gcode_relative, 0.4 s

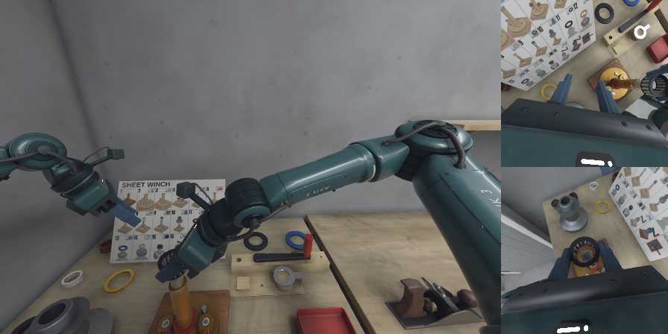R 403 43 254, 30 65 -70, 91 -42 1, 51. L 544 149 286, 21 -45 -87, -90 -44 1, 46. Base. Head -18 19. Camera 118 -28 541, 90 -28 -33, -30 -95 0

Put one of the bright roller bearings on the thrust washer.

T1 G91 G1 X-0.6 Y-1.0 Z-5.1 A0.0 B0.0 C0.0 S40.7
